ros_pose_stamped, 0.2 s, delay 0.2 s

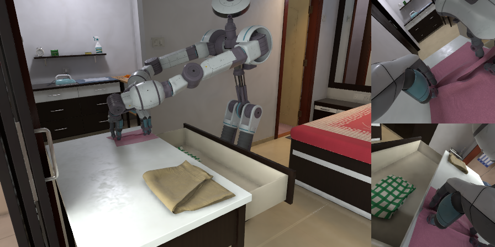R 699 -33 881, 0 -1 -100, 3 100 -1, 24, tips 21 35 154, 30 79 155, 6 80 154. L 872 -42 879, 0 0 -100, 2 100 0, 11, tips 22 -45 152, 30 -74 153, 6 -77 154. Base. Camera 1290 1363 1394, -51 -81 -30, -84 54 -3
right_pose: {position: {x: 0.6992, y: -0.0332, z: 0.8806}, orientation: {x: -0.015, y: -1.000, z: 0.003, w: 0.001}}
right_gripper: {position: 0.0242}
right_thumb: {thumb_x: 0.0213, thumb_y: 0.0349, thumb_z: 0.1535}
right_index: {index_x: 0.0301, index_y: 0.0789, index_z: 0.1546}
right_middle: {middle_x: 0.0059, middle_y: 0.0801, middle_z: 0.1544}
left_pose: {position: {x: 0.8715, y: -0.0418, z: 0.8792}, orientation: {x: 0.012, y: 1.000, z: -0.002, w: 0.001}}
left_gripper: {position: 0.0107}
left_thumb: {thumb_x: 0.0221, thumb_y: -0.0447, thumb_z: 0.1516}
left_index: {index_x: 0.0295, index_y: -0.0744, index_z: 0.1533}
left_middle: {middle_x: 0.0058, middle_y: -0.0772, middle_z: 0.1539}
base: {forward: 0.0000, left: 0.0000, turn_left: 0.000}

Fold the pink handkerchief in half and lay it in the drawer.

right_pose: {position: {x: 0.6992, y: -0.0338, z: 0.8764}, orientation: {x: -0.015, y: -1.000, z: 0.004, w: 0.002}}
right_gripper: {position: 0.0000}
right_thumb: {thumb_x: 0.0235, thumb_y: 0.0639, thumb_z: 0.1447}
right_index: {index_x: 0.0291, index_y: 0.0626, index_z: 0.1492}
right_middle: {middle_x: 0.0059, middle_y: 0.0720, middle_z: 0.1513}
left_pose: {position: {x: 0.8726, y: -0.0407, z: 0.8766}, orientation: {x: 0.012, y: 1.000, z: -0.001, w: 0.001}}
left_gripper: {position: 0.0074}
left_thumb: {thumb_x: 0.0222, thumb_y: -0.0471, thumb_z: 0.1521}
left_index: {index_x: 0.0295, index_y: -0.0734, index_z: 0.1533}
left_middle: {middle_x: 0.0058, middle_y: -0.0747, middle_z: 0.1538}
